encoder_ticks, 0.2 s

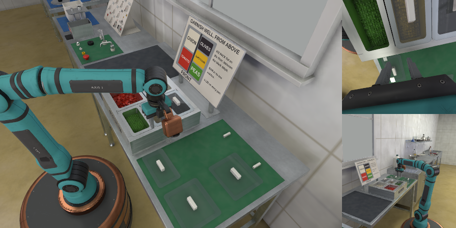R joints 8 -13 107 1 86 64, 518 -61 158, 0 1 -100, 95 30 0, 42. Base. Camera 430 -716 887, 15 68 -72, 98 -22 0
2138,1900,3267,2055,3027,2781,42,0,0,2048

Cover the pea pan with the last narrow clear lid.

2230,1904,3268,2049,3022,2690,42,0,0,2048
